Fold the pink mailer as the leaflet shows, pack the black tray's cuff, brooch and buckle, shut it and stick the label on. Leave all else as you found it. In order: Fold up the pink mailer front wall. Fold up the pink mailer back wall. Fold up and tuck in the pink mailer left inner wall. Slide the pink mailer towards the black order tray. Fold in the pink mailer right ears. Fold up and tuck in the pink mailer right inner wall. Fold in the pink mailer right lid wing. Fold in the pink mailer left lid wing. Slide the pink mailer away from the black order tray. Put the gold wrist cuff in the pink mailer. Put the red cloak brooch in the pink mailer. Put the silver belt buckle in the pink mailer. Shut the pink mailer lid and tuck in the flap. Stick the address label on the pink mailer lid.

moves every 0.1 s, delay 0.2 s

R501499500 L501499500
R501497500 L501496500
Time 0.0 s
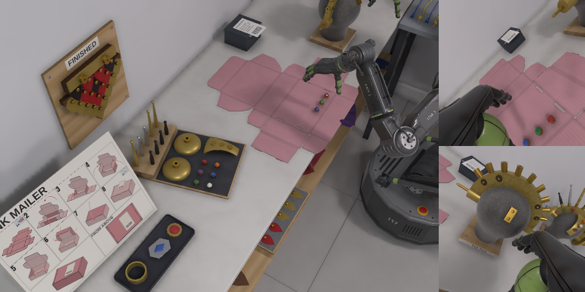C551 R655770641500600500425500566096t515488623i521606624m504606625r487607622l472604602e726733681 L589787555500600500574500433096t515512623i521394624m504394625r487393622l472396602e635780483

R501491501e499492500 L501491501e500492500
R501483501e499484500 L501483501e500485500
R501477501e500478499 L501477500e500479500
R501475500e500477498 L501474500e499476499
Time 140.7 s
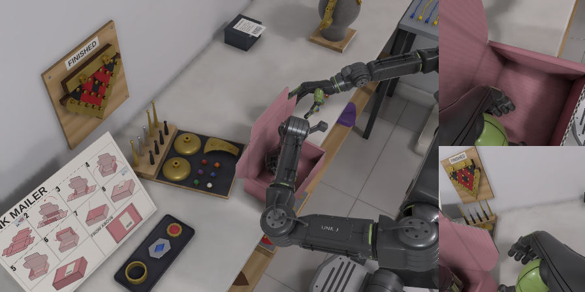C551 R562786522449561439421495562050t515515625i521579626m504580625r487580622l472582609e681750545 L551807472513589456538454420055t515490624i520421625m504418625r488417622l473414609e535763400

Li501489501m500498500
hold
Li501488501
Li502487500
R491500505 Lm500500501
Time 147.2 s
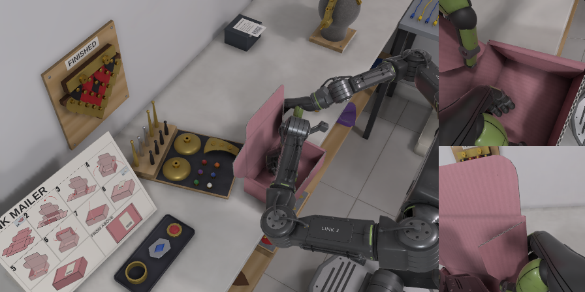C551 R544784500453570447422495563031t514521624i521567626m505567625r487569622l473570609e654756544 L552807471513589456538454420058t515490624i521417625m504417625r488417622l473414609e535763400

R518495517m500504500
R519497522t501498499 L502504498
R519499525t501502500 L506482493
R522499523501499499500t500501500i500504500m500504500r500503500l500503500 L510458487t500499500i501487499r500501500l500501500e492477496
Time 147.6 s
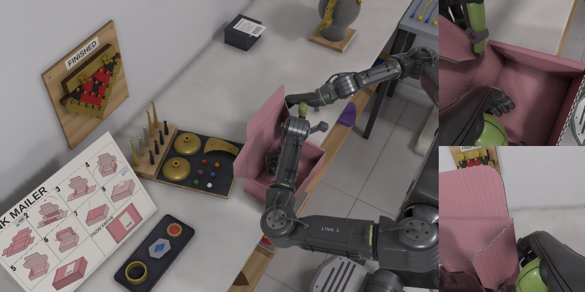C551 R550782506453570447422495563043t515515625i521573626m504573626r487574621l472576609e664753546 L552807471513589455538454420058t515490624i521417625m504417625r488417622l473414609e535763400

R535499506504495495500 L507446478502499499500t501490500i499518502m500502500e486463485
R547497486507491491500t500497500i500506500m500506500r500506500l500505500 L502447466505497498500t502475496i498533502m500506499l500501500e483459467
R546496474510488487500l500504500 L489460452513491495500t500499500i499512501m500501500e484477435
R537496469512486484500 L476474444520485491500t499500500m500503500r500503500l500502500e492499407
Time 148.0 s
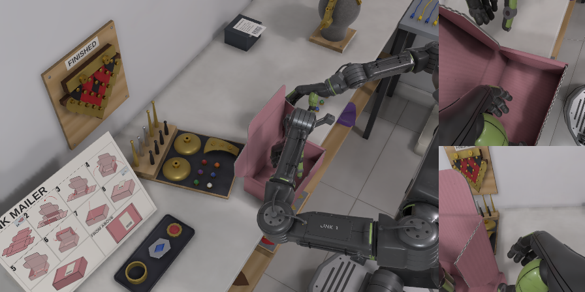C551 R560783513457573447420496560045t515516625i521576626m504576626r487577621l472579609e674749546 L554793467514588456538454420063t515488624i522402624m504417625r488417622l473415609e532754397

R527496465513484481500 L466488445524483489500t499512502i500499500m500500501
R520495463514483480500t500497500i500503500m500503500r500503500l500503500 L460496453525482489500r500502500
R513497461515482480500t500497500e447487504 L457504462526482489500t500504500
R505499459515482480500e430484500 L455509470526482489500
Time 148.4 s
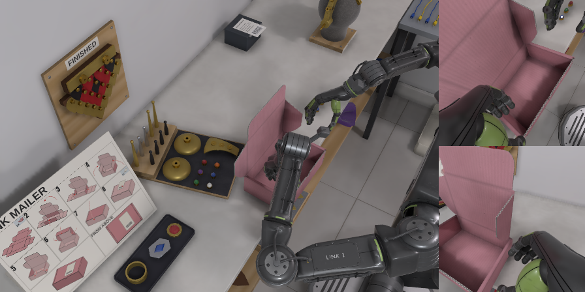C551 R578782501484588455410506543051t515514625i521580626m504580626r487581621l472583609e677744546 L546781446530594485549471418048t515482624i521416625m504421625r488419622l473417609e529751361

R492502456515482480500e413483490 L452511483526481490500
R479505456514483480500e405485477 L452511498527481490500
R466505463513485482500e412487468 L451512515527480490500
R458506473510487486500e427491462 L455512525525481490500
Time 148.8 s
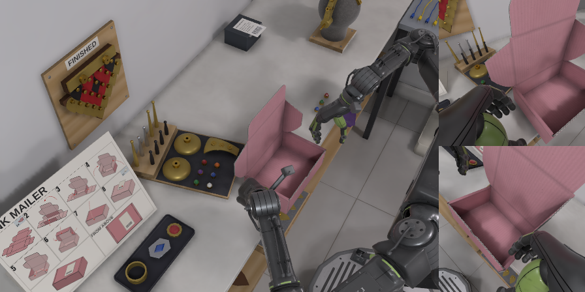C551 R581782485521595477406526522057t515511625i521583626m504583626r487583621l472585609e649738545 L527784435543585531568492427050t515486624i521420625m504421625r488420622l473418609e543754330

R453509484508490490500e443497463 L474507520516489494500
R453516492506493494500e456503466 L493501509506496498500
R462531498503496497500e472514476
R472543501e483523484 Le499500501
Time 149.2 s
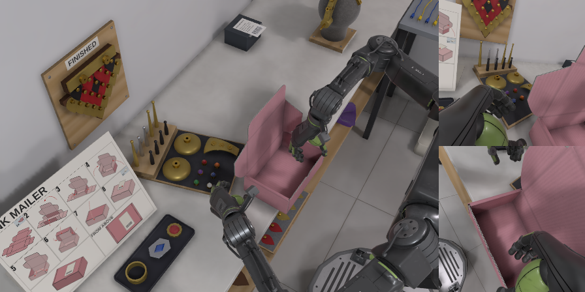C551 R564785473545589499411545510057t515511625i521583626m504583626r487583621l472585609e616734530 L509788443541562566583503445050t515486624i521420625m504421626r488420622l473418609e545761330

R485539503e492522492
R496528502e499517498
R501524501e502513501
R502521500
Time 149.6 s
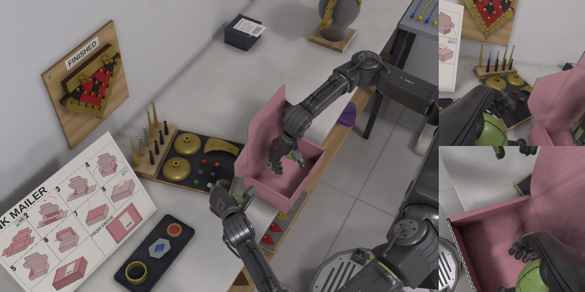C551 R551800473549587503413548508057t515511625i521583626m504583626r487584621l472585609e607741521 L509788444541561568584504446050t515486624i521420625m504421626r488420622l473418609e545762330

R502513500
R504508500
Ri500506501m500502500
Ri500507501
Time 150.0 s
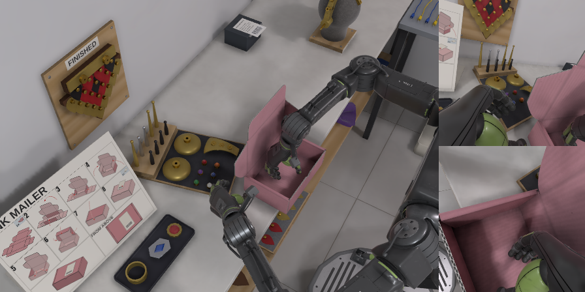C551 R550807473546589503412546509054t515511625i521578625m504581625r487584621l472585609e607745521 L509788444541561567584504446050t515486624i521420625m504421626r488420622l473418609e545762330

Ri501509501m500503500
Ri501510501
Ri501511501m500504501 L502498502
Ri501512501
Ri501513501
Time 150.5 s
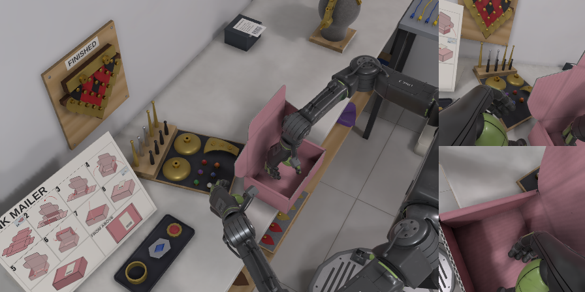C551 R550807473546589502411545509054t515511625i520578625m504582625r487584621l472585609e607745521 L509788444541561567584504446050t515486624i521420625m504421626r488420622l473418609e545762331

Ri502514500 L501499501
Ri502515500
Ri502516500
Rm500504501 L494499507
Ri502517500 L481500517500499500500
Ri502518499m500503500 L472501525
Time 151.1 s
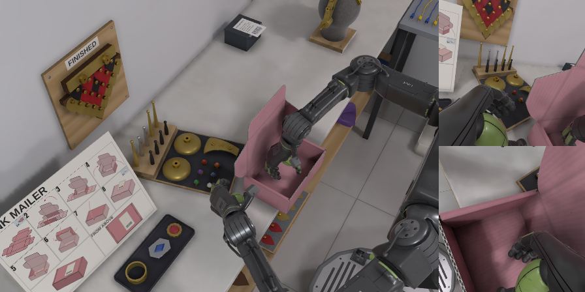C551 R550807473545589502411545508055t515511625i521578625m504582625r487584621l472585609e607745522 L509787444541561567584504446050t515486624i521420625m504421626r488420622l473418609e544762331

Ri502518499m500503500 L470502527500499500500
Ri502519499 L478496528
Ri502520499 L493486528
Ri502521499 L508484519
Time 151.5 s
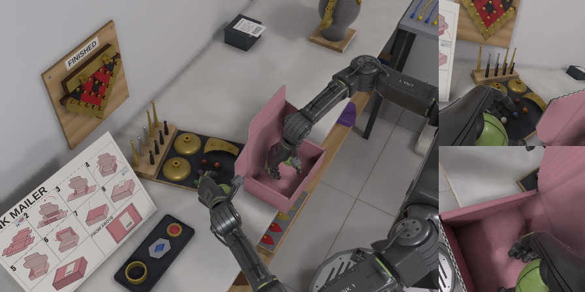C551 R550807473546589503411545508055t515511625i521579625m504583625r487584621l472585609e607745522 L499788454541561568584503446050t515486624i521420625m504421626r488420622l473418609e539767343

L517491501
Ri502522499 L521496488
Ri502522498 L522498485500499500500e507492476
Ri502523498 L523498489499499501500
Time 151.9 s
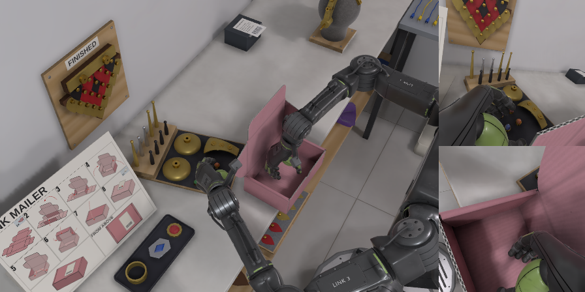C551 R550806473546589502411545508056t515511625i521579625m504583625r487584621l472585609e607745522 L500783461540562568584504447050t515486624i521420625m504421626r488420622l473418609e537766348

Ri502524498 L526499495497500502500
Rm499502501 L527499503494501504500t502503500
Ri502525498 L526499511492500505500
L522499518494500504500t502499500i500501500m500501500r500504500l500504500
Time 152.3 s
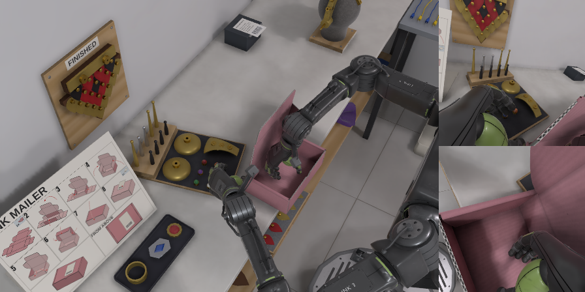C551 R551806473546589503411545509056t515511625i521580625m504584625r487584621l472585609e607745522 L510783456538563567585504447048t513484624i521420625m504421626r488420622l473418609e539763340

Ri503526498 L517499523t502492500i500504500m500503500
L513500523499500500500t503483498i500508499m500505499
Ri503526497m500501501 L508501521t503479497i500510499m500506499
Ri503526497m500500501 L505503517t503485497i500508499m500505499r500505500l500506500
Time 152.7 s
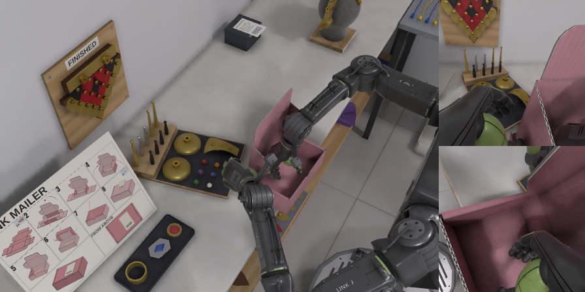C551 R551806473546589503411545508057t515511625i521581625m504584625r487584621l472585609e607745522 L519783461535570562584505447047t513484624i521421625m504422625r488423622l473421609e537764345

Ri503527497 L504504514t502489498i500506499m500505499r500507500l500507500
L504504511t501500500i500501500m500501500
L505504510t501504502m500502501r500506500l500505500
Ri503528496m501500500 L503503508t501504502i500499501l500504500
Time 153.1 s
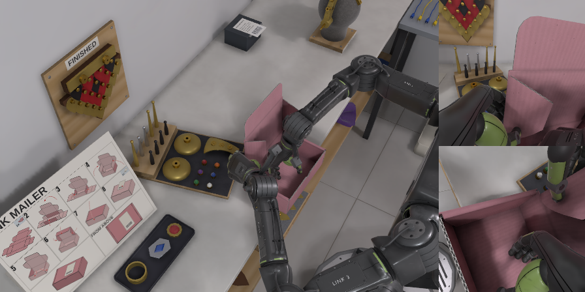C551 R551806473546589503411545508057t515511625i521581625m504584626r487584621l472585609e607745522 L522784468535571561584505447021t515466621i521432624m504428624r488427622l473426609e536766351

Rm500499500 Lt501510503i500498501r500499500l500499500
Ri503528496 Lt501509502
Lt500505501i500503500m500505500r500506500l500505500
Ri503529496 Lt500499500i500504500r500506500l500505500
